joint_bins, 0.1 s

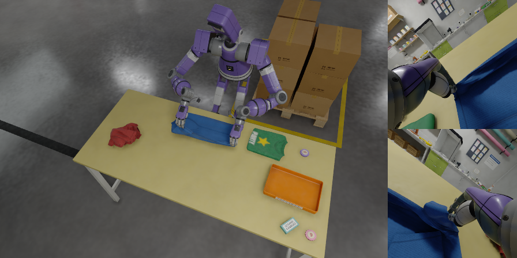R joints 60 36 -40 112 14 -74 46, 578 -154 97, 26 0 -97, 97 1 26, 0, tips 17 46 121, 22 58 126, 5 53 124, -12 51 122. L joints 53 42 -40 111 11 -64 50, 566 190 48, 26 1 -97, -97 -1 -26, 0, tips 17 -45 122, 16 -58 126, 3 -55 125, -12 -50 122. Torso joints 422. Base. Camera 1470 370 1432, -53 -27 -80, -38 92 -5

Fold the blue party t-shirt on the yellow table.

127 128 128 129 127 128 129 0 128 128 128 128 128 128 128 128 128 128 128 128 128 128 128 128 128 128 128 0 128 128 128 128 128 128 128 128 128 128 128 128 128 128 128 128
